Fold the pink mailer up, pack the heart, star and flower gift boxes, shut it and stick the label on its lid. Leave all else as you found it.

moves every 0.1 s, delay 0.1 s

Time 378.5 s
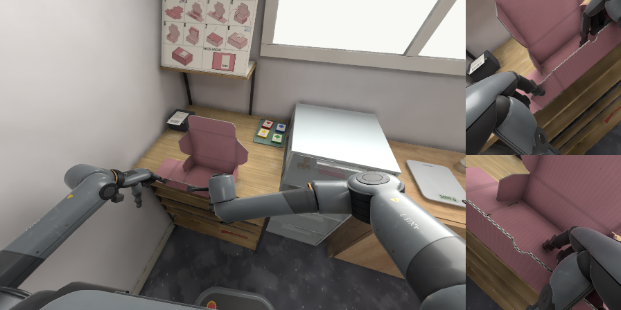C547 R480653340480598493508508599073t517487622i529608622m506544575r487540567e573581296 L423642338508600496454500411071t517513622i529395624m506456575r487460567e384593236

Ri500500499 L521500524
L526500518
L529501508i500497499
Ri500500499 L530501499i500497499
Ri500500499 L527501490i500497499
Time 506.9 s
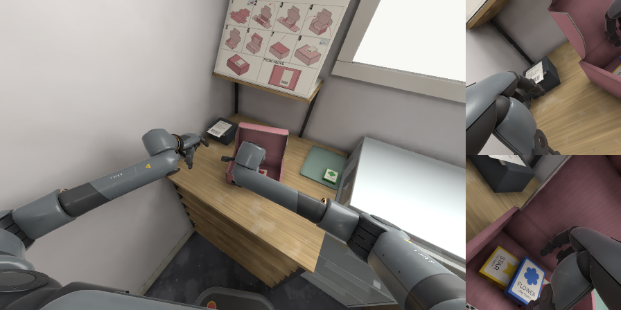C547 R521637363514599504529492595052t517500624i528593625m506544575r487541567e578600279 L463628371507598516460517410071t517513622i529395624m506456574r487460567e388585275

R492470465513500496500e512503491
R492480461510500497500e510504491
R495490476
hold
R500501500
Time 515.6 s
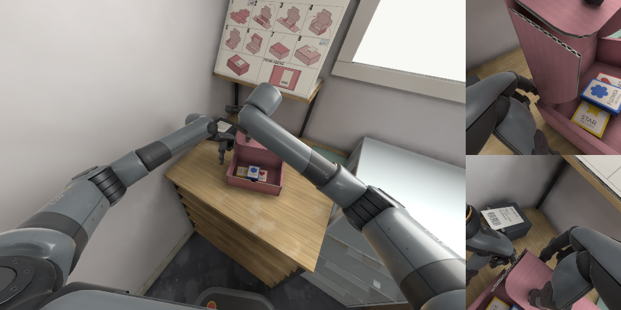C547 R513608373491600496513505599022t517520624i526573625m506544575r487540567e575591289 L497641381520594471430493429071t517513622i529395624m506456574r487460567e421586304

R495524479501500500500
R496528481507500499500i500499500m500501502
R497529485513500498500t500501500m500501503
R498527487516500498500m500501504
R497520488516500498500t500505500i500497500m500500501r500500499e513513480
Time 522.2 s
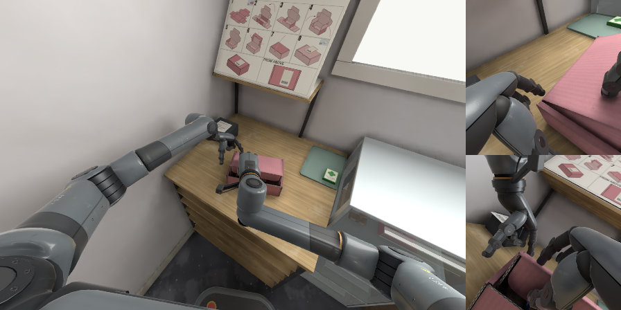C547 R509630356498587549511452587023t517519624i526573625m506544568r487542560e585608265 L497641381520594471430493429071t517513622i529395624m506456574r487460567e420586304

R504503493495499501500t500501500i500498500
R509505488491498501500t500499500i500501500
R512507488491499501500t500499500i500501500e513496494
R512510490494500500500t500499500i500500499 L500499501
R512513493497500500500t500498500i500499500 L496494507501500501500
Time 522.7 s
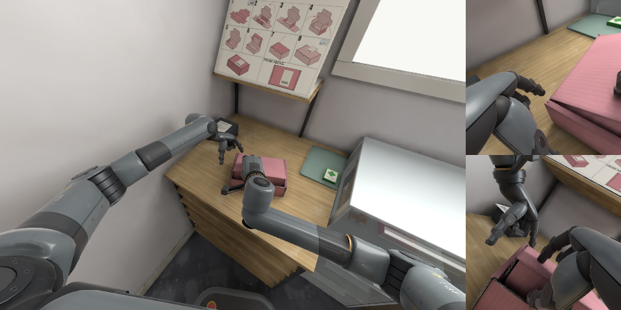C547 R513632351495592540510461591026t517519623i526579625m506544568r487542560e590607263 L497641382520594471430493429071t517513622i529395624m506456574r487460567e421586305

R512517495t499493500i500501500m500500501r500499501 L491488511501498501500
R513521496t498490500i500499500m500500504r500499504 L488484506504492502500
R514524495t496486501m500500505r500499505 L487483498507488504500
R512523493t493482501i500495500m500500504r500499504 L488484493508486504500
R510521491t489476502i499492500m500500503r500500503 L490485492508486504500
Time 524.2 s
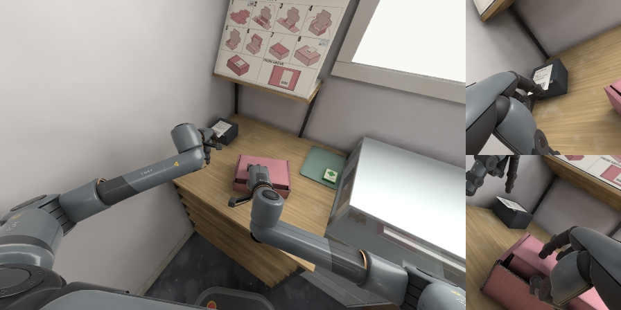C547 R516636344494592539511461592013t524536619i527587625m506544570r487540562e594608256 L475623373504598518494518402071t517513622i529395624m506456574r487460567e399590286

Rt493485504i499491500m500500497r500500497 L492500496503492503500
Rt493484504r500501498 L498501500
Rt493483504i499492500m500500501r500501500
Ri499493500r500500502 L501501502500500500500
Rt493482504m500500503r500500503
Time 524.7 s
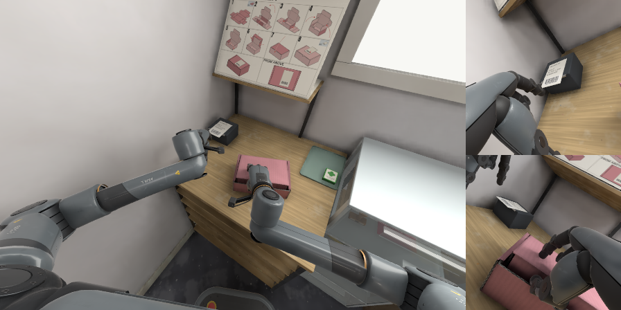C547 R516636344494592539511461592013t523536620i527588625m506544569r487541561e594608256 L472623372500598521501521402071t517513622i529395624m506456574r487460567e399591285

Rr500499503
Ri499493500m500500502
Rt493481504m500500502r500500502
L502502502
Ri499494500 L502503503
Rm500500501r500500501
hold
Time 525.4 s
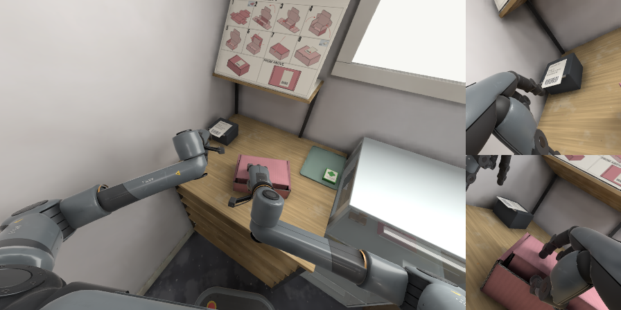C547 R516636344494592539511461592014t523536620i527588625m506544572r487541564e594608256 L473623373500598521501521402071t517513622i529395624m506456574r487460567e399592286

Rm500500501
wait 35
R503511506494500499500
R501507511489500499500e497495516
R500503514487499499500
R499500513487499500500
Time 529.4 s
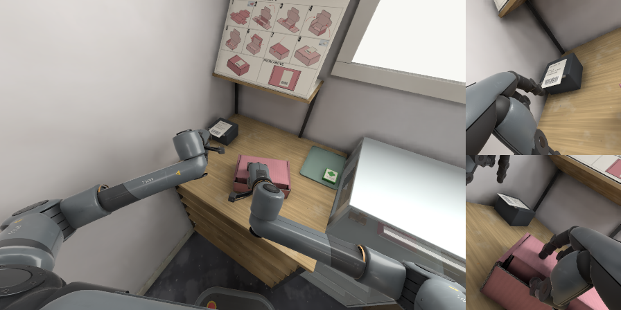C547 R516635346493595530511470595018t522529622i527585625m506544573r487541565e593606262 L472623373500598521501521402071t517513622i529395624m506456574r487460567e399592286

R499498511486499500500
R500497508485499500500
R504498503484499501500
R508499497484498501500
R510503492
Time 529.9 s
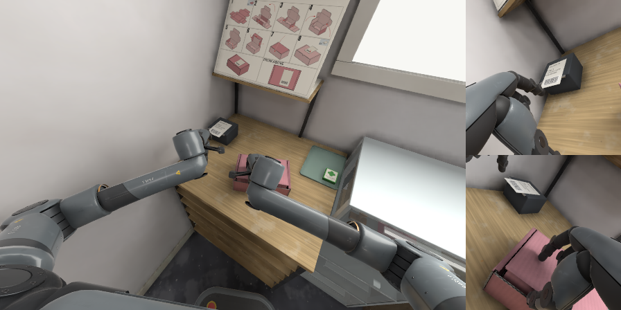C547 R517633348491600504509497600030t517517624i527583625m506544573r487541565e591602268 L472623372500598521501521402071t517513622i529395624m506456574r487460567e399591285

R511506489499497500500t500496500i500497500m500500502r500500502
R511509488503497500500i499496500
R510509489505498500500m500500501
R505506489504499500500i499497500
R502504489503500499500
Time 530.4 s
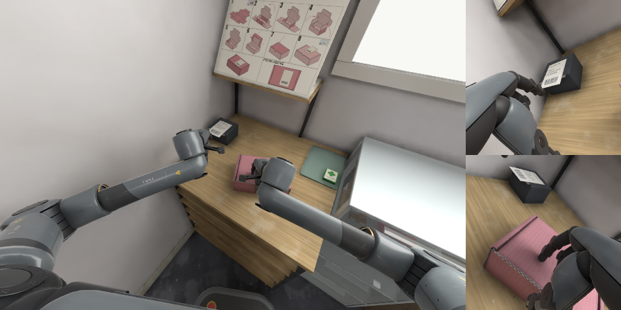C547 R522636343491599504504496600033t517513624i527582625m506544575r487541567e597603260 L472623372500598521501521402071t517513622i529395624m506456574r487460567e399592285

R500503490502500499500i499496500
R500503490501500500500e505499494
Ri499495500
R500502497
hold
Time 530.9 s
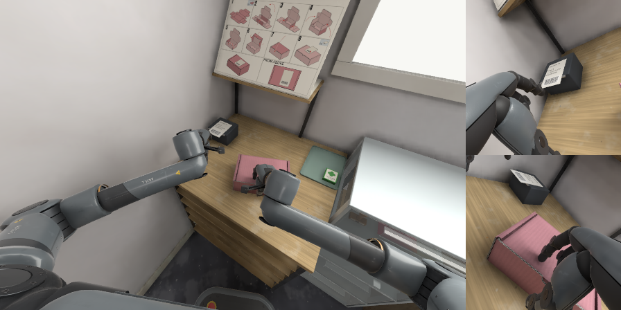C547 R522636338491599508504493600033t516513624i527580625m506544575r487541567e599603257 L472623372500598521501521402071t517513622i529395624m506456574r487460567e399592285

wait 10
Ri500497499
hold
hold
hold
Lm500500501
Lm500498514
Ri500498501 Li500499500m500486534
Lm500457545
Lm500446533
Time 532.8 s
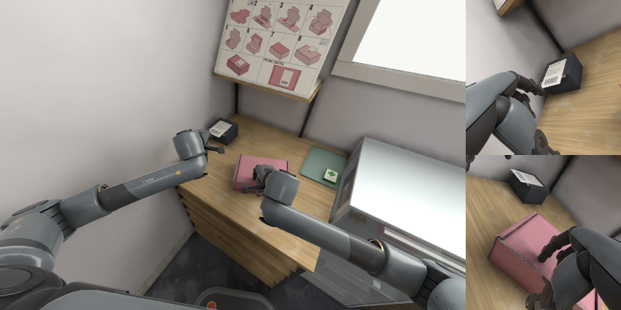C547 R522636338491599507504493600032t516513624i526579625m506544575r487541567e599603257 L472623372500598521501521402075t517513622i529394623m506450601r487460567e399592285

Lm500454513
Lm500475501
Ri500499500
Lm500496500
Le499497502
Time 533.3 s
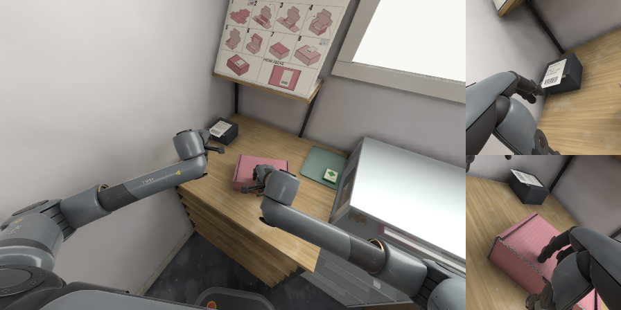C547 R522636338491599508504493600032t516513624i526579625m506544575r487541567e599603257 L472623372500598521501521402096t517513621i529394623m506394624r487460567e399592285

Le495488506
Le492479509
Ri500499500 Le491475510
Le494481508
Ri500500499
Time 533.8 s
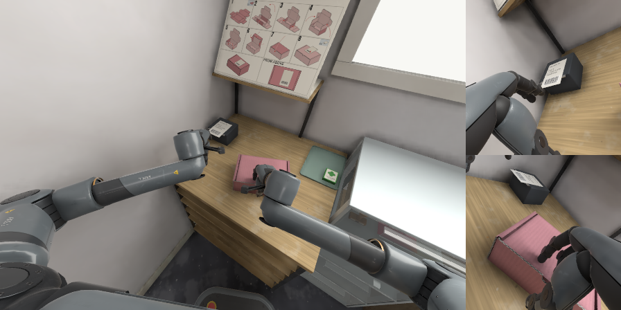C547 R522636338491599508504493600032t516513624i526579625m506544575r487541567e599603257 L472623372500598521501521402096t517513622i529394623m506393624r487460567e396584288

hold
hold
hold
Ri500500501
L496500506502499500500t500488502i500504501m500505500
L486498523508497500500t500483502i499509501m500510500
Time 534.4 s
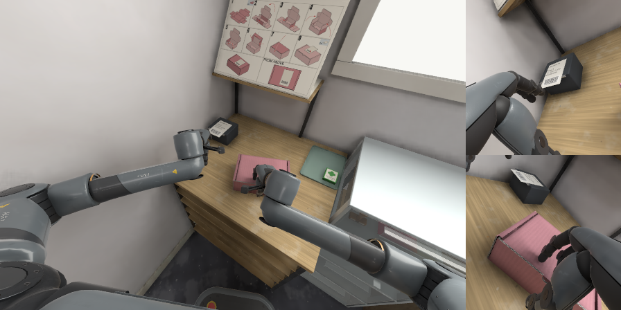C547 R522636338491599507504493600033t516513624i527580625m506544575r487541567e599603257 L472623373500598522501522402096t517512622i529394624m506393624r487460567e395582289

L479497535514496500500t500483501i499511501m500512500
L479500536517497500500t500487500i499512500m500512500
L485502531519499500500t500487500i499512500m500512500e502509495
L493504524519502500500t500485500i499511500m500512500e503511495
L499507518518504500500t500490500i499512500m500512500e505515493
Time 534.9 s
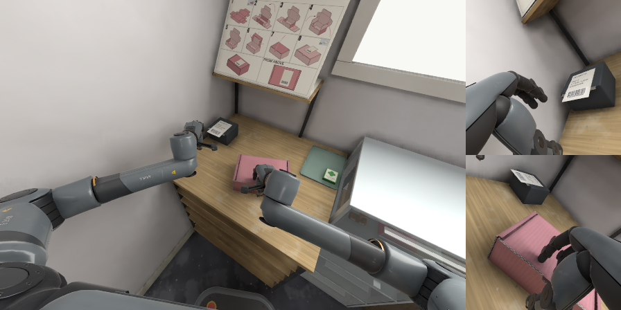C547 R522636338491599507504493600032t516513624i527580625m506544575r487541567e599603257 L463622390498588548505548412059t517488623i527413625m506412624r487460567e396586287

L502509514518505500500i499512500m500512500e507517493
L503509512518505500500t500498500i499511500m500512500e508517493
L504510511518506500500i500505500m500505500e510516495
Ri500501500 L504509509515505500500t500498500i500503500m500504500
L503506504508503500500t500501500m500501500
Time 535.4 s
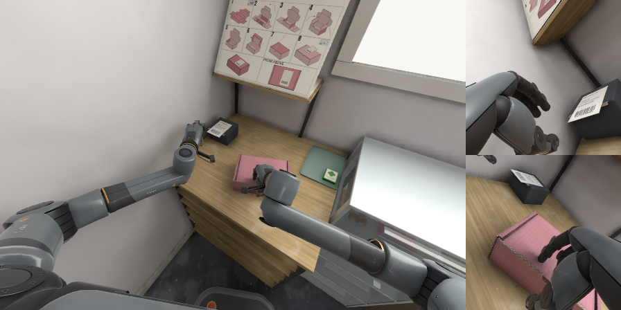C547 R522636338491599507504493600032t516513624i527580625m506544575r487541567e599603257 L464626398503568573498573432036t517480623i526428625m506428625r487460567e401594284

Lt500496499i500504499m500503499r500500499
L500500500t500499500i500501500m500501500r500499500
Lt500497500i500502500m500502500
Lt501492499i500504499m500504499r500500498
Lt500499500i500499500m500499500r500501500
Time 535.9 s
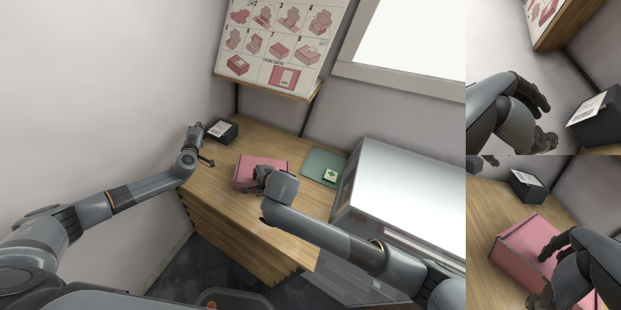C547 R522636338491599507504493600033t516513624i527580625m506544575r487541567e599603257 L465627399504565576497576435027t517475623i525432624m506431624r487459566e401595284

L499499500r500500501
L499499499t499504501r500500501
hold
hold
hold
L505511510506500500500
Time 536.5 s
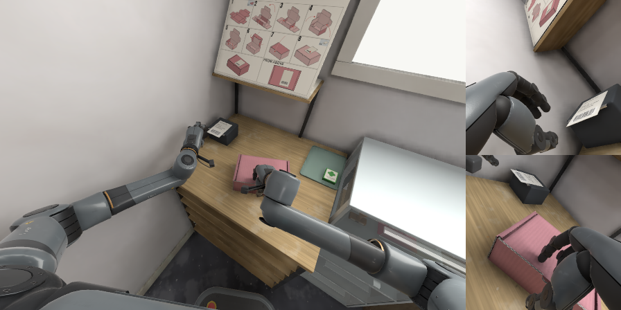C547 R522636338491599507504493600033t516513624i527580625m506544575r487541567e599603257 L465627399504565576497576435031t517477624i526429625m506429624r487460567e401595284

L511522518512500499500
L514525520511500499500
L513518519508500500500
L510510516505500500500
L509505514
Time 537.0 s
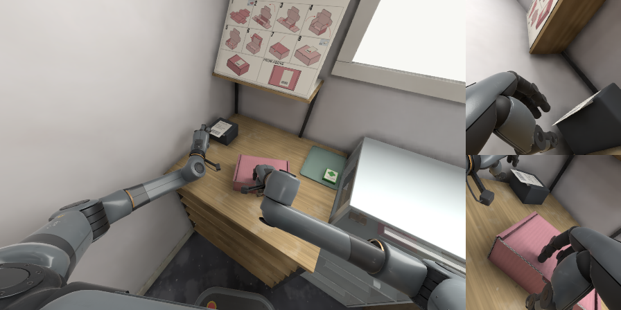C547 R522636338491599507504493600032t516513624i527580625m506544575r487541567e599603257 L470635408504551586497586449032t517477624i526429625m506429624r487460567e416599292

L508502513
L508502512500500500500
L505501508
L502500503
Ri500501501
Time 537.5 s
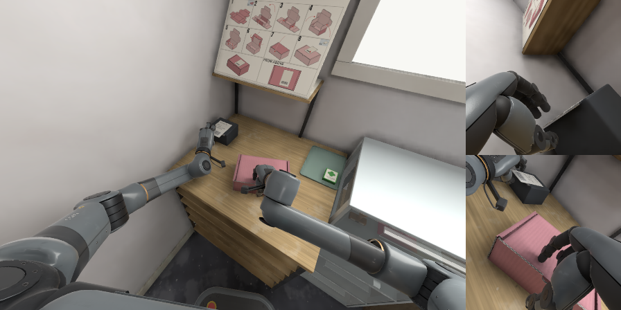C547 R522636338491599507504493600033t516513624i527580625m506544575r487541567e599603257 L474636413505550586498586450032t517477624i526429625m506429624r487460567e422599295

hold
Lt500496500i500503500m500502500
Lt500493500i500505500m500504500
Ri500502500 Lm500504500
Lt500495500i500505500m500504500
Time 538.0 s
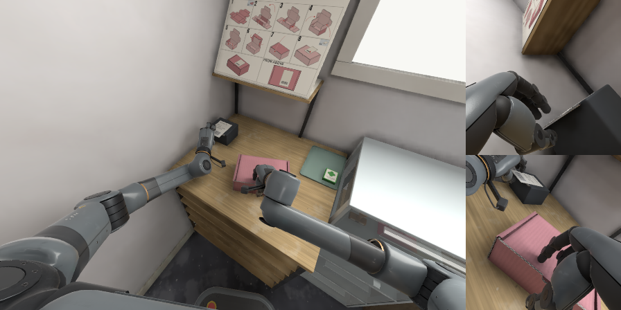C547 R522636338491599508504493600032t516513624i526580626m506544575r487541567e599603257 L474636413505550586498586450022t517472624i525434625m506433624r487460567e422599295

Lt500495500i500505500m500504500
Lt500495500i500505500m500504500
Ri500502499 Lt500495500i500505500m500504500
Lt500495500i500505500m500504500
Lt500495500i500505500m500505500
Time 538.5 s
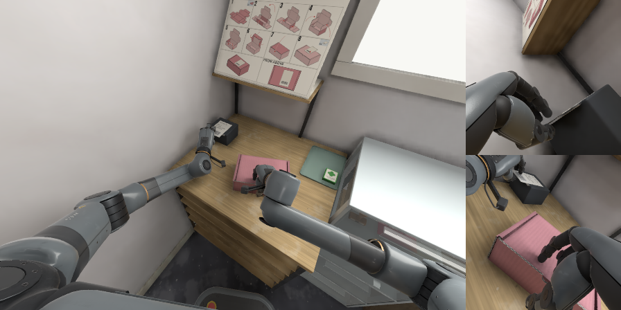C547 R522636338491599507504493600033t516513624i527580625m506544575r487541567e599603257 L474636413505550586498586450008t517464624i525441625m506439624r487460567e422599295

Lt500495500i499505500m500505500
Lt500495500i499506500m500505500
Li500504500m500505500
Lt500499499i500501499m500505500
Ri500501501 Lt501494498i500504498m500501499
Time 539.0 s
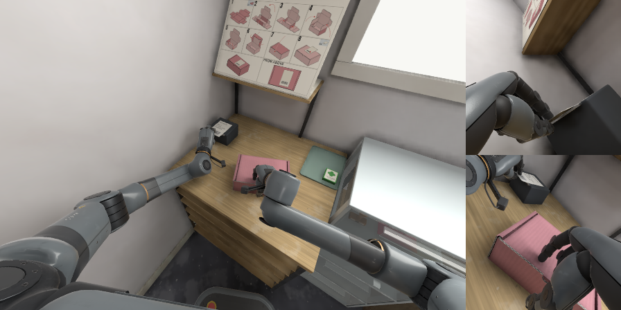C547 R522636338491599507504493600033t516513624i527581624m506544575r487541567e599603257 L474636413505550586498586450000t516461625i524446626m506444625r487460567e421599295

Lt501489496i500506498m500502498r500500498
Lt502486495i499507498m500503497r500500497
Lr500500497
Lt502489496m500505497r500500497
Lm500505498r500500497
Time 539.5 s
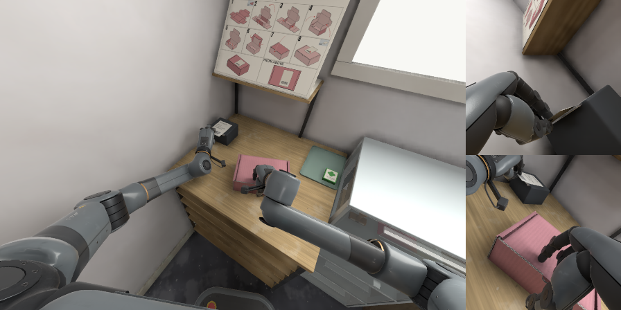C547 R522636338491599507504493600033t516513624i527580625m506544575r487541567e599603258 L474636414505550586498587450000t517459623i524446625m506444624r487460563e422599296

Lr500500497
hold
L500500500r500500497
R500499501i500501500 L499492499
R500495501 L498483497
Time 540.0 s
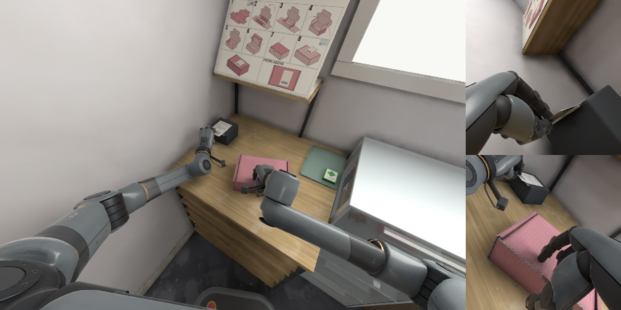C547 R522636338491599507504493600033t516513624i527580625m506544575r487541567e599603257 L474635413505550586498586450000t517459623i524446625m506444624r487460559e421599295

R500485501 L498474491t501490497r500499499
R503477502500498500500 L498467485
R515479508498493499500i500499500 L500463481e476496489
R528485515495489498500 L503464477i499507497r500499499e479496489
R534490518494486498500 L513471472500497500500e490503488
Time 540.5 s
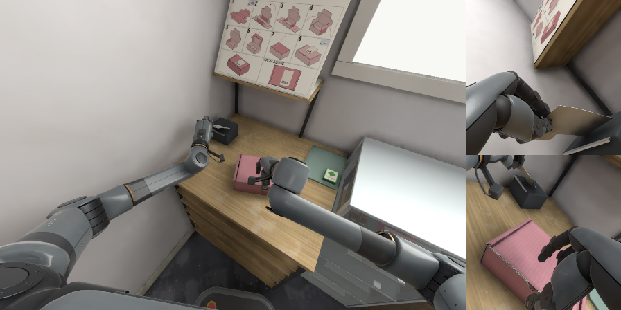C547 R529627341493600502495497600033t517513624i527580625m506544575r487541567e604597260 L474617405505551586498586449000t517458623i524447625m506445624r487459557e409597289

R536492519494485499500 L522477468501494500500
R537494519494485499500 L532487465501492500500
R537493519494485498500 L537495465501491500500
R537493519493485498500 L540499465500491500500
R537494519493485498500 L541501465500490500500e536519498
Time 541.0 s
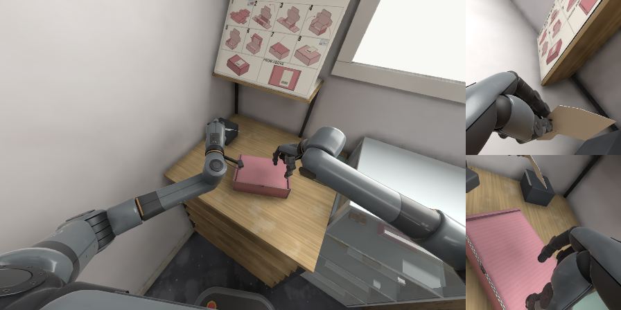C547 R549624351497599489467510594033t517513624i527580625m506544575r487541567e612583262 L490611386493551586505586450000t517458623i524447625m506445624r487458557e418607285

R536494518494485499500 L541500464500490500500
R533494517494486499500 L541500465500491500500
R521496510496491499500 L540500465500491500500
L540500465501490500500t501493498r500499500
R500500500 L540500464501490500500t501494498i500506498m500503498
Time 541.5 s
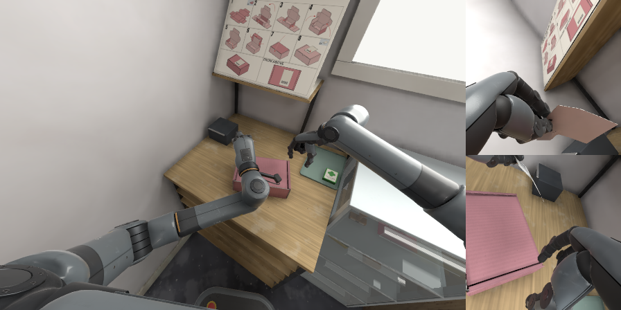C547 R562622357501598480449518584033t517513624i527580625m506544575r487541567e613576266 L511611367477550583514586452000t517458623i524447625m506445624r486458557e442614282

L540499464500491500500e548501494
L540500466499491500500t501492498e547497495
L537500468500492500500t501491497m500504498e544491500
L523500480500495500500i499507497e527492502
Le509496502
